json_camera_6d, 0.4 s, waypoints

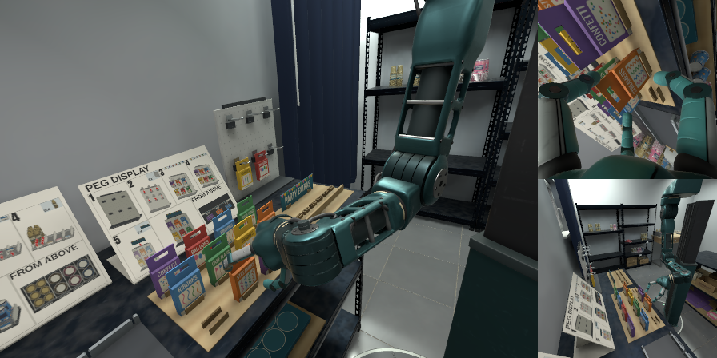R -34 183 529, -46 57 68, -21 68 -71, 88, tips 0 -52 153, 44 26 152, -46 27 153. Base. Camera 462, -11 -92 -37
{"arm": {"position": [-0.034, 0.183, 0.529], "rotation": [0.865, 0.464, 0.192, -0.205, 0.675, -0.708], "gripper": 0.088, "thumb": [0.000, -0.052, 0.153], "index": [0.044, 0.026, 0.152], "middle": [-0.046, 0.027, 0.153]}, "base": [0.000, 0.000, 0.000]}

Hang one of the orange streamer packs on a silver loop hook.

{"arm": {"position": [-0.041, 0.218, 0.551], "rotation": [0.865, 0.463, 0.192, -0.204, 0.675, -0.709], "gripper": 0.076, "thumb": [0.000, -0.044, 0.153], "index": [0.037, 0.022, 0.152], "middle": [-0.039, 0.023, 0.153]}, "base": [0.000, 0.000, 0.000]}
